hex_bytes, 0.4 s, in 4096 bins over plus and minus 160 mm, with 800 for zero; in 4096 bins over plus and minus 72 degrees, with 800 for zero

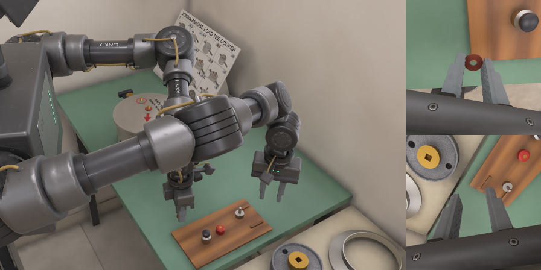R 199 791 759, 0 100 0, -98 0 22, 32. L -29 913 798, 1 100 0, 27 0 -96, 22. Base. Camera 988, 2 62 78, 100 -3 0

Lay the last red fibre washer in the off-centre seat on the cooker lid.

800800800800800800B6A7A33F14F0800800800D76800800800
